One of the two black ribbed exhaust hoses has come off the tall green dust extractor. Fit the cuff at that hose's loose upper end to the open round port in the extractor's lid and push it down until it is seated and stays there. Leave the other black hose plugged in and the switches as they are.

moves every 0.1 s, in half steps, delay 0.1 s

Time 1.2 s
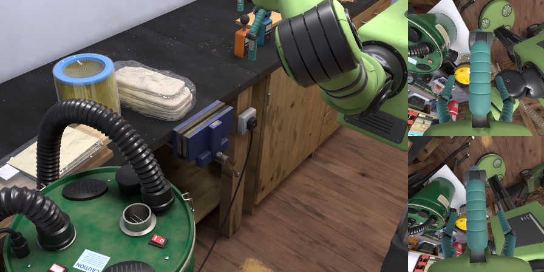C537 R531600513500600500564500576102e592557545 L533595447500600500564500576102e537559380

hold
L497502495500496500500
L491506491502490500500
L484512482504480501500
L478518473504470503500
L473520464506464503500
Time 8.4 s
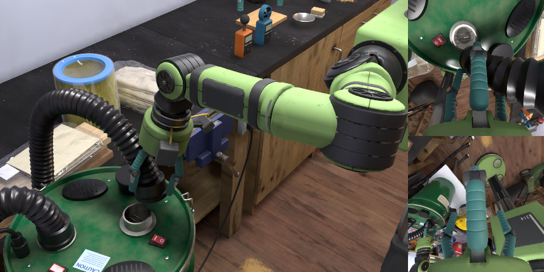C537 R531600514500600500564500577102e592557545 L478640402473596502411474538064e551579362

L473506460505498507500
L478504469503500507500
L485502478503500505500
L490500486
L497500493502500502500
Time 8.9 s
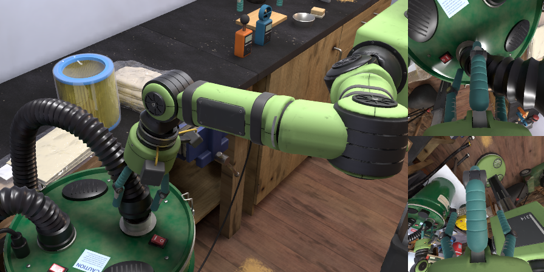C537 R531600513500600500564500577102e592557545 L473642395470595506412470537064e552580361

hold
hold
L500498500500500502500
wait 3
L500502500
L500506500502500500500
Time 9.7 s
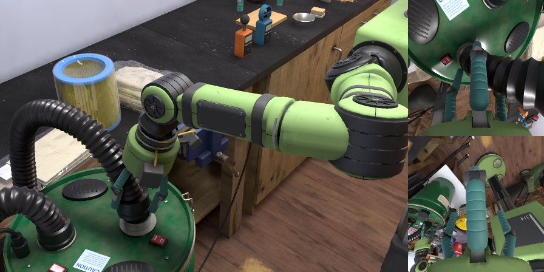C537 R531600513500600500564500577102e592557545 L472642395470595506412470537064e552580361

L502510500
L502510500
L502510498
L503508496
L503508496
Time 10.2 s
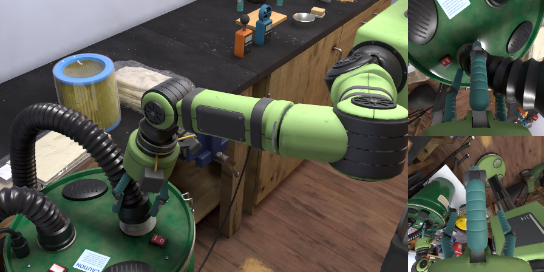C537 R531600513500600500564500577102e592557545 L473644394470595506412470537064e552581361

L505506495
L505506495502500502500
L503506496507500505500
L503508496509500507500
L500508498511500510500
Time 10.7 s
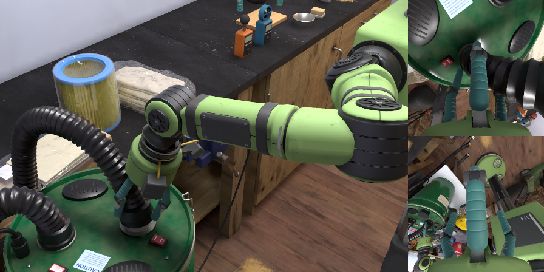C537 R531600513500600500564500577102e592557545 L473646394468594510413467535064e555581360

L502508498510500512500
L502508498513500510500
L500510500509500509500
L500510500
L500510500
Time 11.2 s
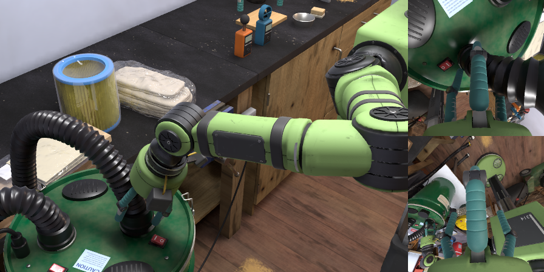C537 R531600513500600500564500577102e592557545 L474649393462591516415459533064e559583359

L500510500502500502500
L498512500
L498514500
L498520500
L498524500
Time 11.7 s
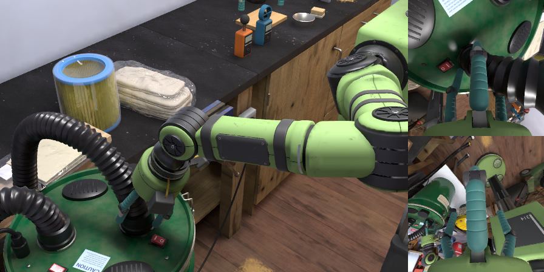C537 R532599514500600500564500577102e592557545 L474649393461590517416457533064e559583358

L498528500
L498532500
L494502497502500500500
L496502497
hold
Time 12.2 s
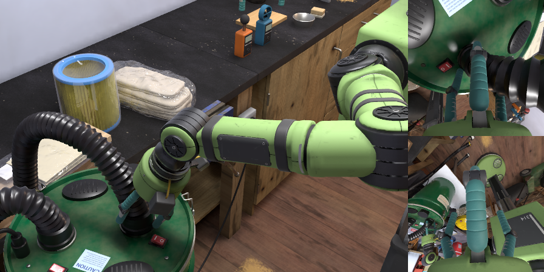C537 R532600514500600500564500577102e592557545 L474650393461590517416457533064e560583358

hold
hold
hold
L498500500502500498500
L498496500
L498492500
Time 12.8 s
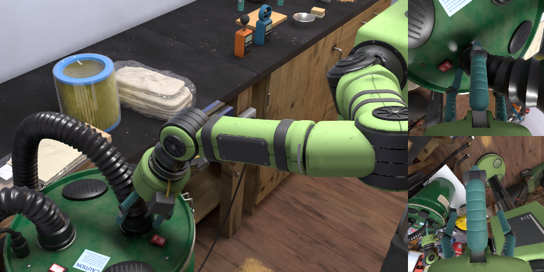C537 R532600514500600500564500577102e592557545 L474650393461590516416457533064e559583359

L498490500
L498490500502500500500
hold
hold
L498496500502500500510
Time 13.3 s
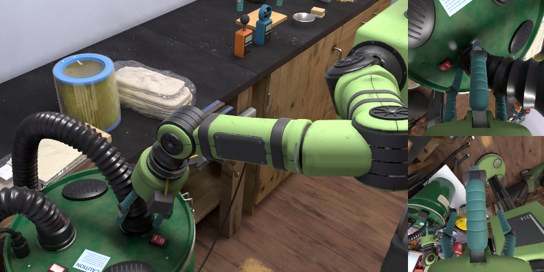C537 R531600513500600500564500577102e592557545 L474650393462591516415459533064e559583359

L498500500502500500514
hold
L500504500502500500505
L500496498
L505488497500500500504
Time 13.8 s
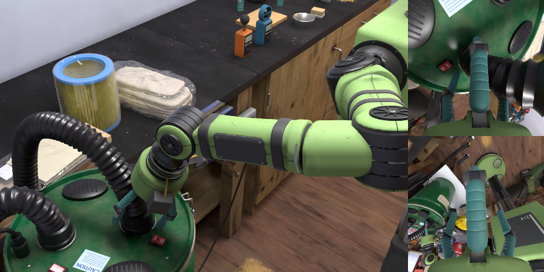C537 R532600513500600500564500577102e592557545 L474649393462591517415459533083e559583359

L511472495
L517458494500500500505
L525440491
L534430487500500500505
L541430484
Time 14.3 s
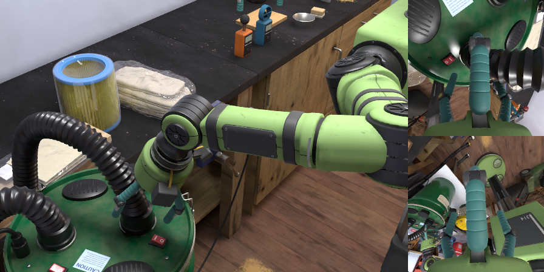C537 R531600513500600500564500577102e592557545 L477640392462591517415458533095e566580359

L543436482500500500504
L541444484e543510496
L536454485e533524493
L528464488e523528491
L521476491e515522494
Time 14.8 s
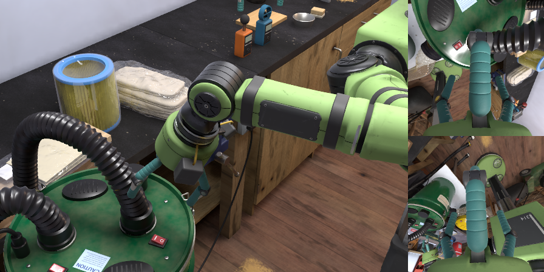C537 R532600513500600500564500577102e592557545 L486627388461591517415458533102e574581358

L513486496
hold
hold
hold
L498500500
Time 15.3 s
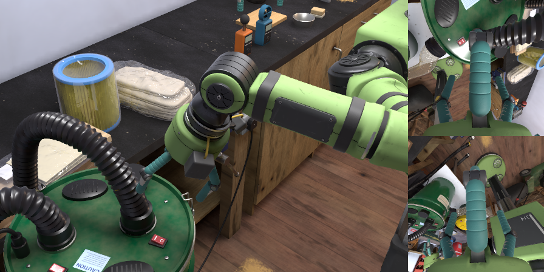C537 R531600513500600500564500577102e592557545 L489624387462591517415458533102e577584357

hold
hold
hold
hold
hold
hold
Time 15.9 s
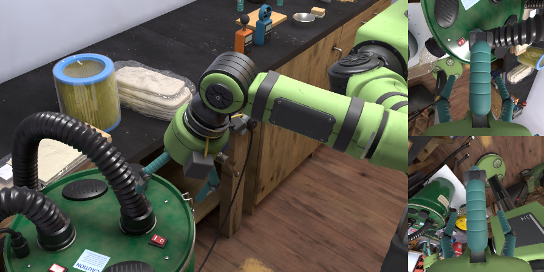C537 R531600513500600500564500577102e592557545 L489624387462591517415458533102e576584357

hold
hold
hold
hold
hold
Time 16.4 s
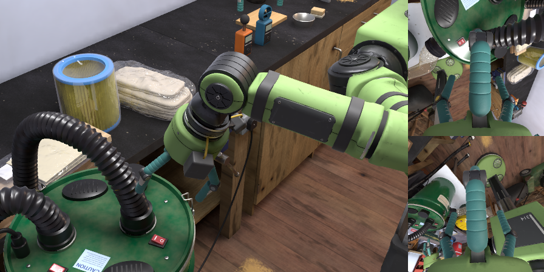C537 R531600513500600500564500577102e592557545 L489624387462591517415458533102e576584357

done
